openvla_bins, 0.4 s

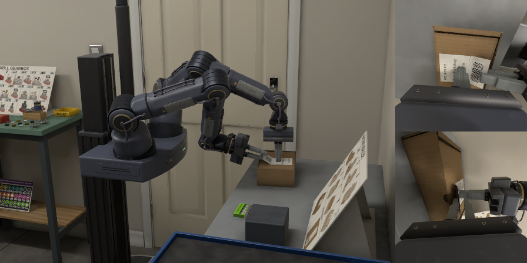R 255 93 1813, 95 28 -13, 23 -92 -32, 13. L 309 103 1805, 5 96 27, -97 -1 22, 0. Base. Camera 684, -3 -96 -28

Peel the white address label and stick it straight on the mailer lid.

109 125 130 128 128 128 30 127 130 129 128 128 128 1 128 128 128
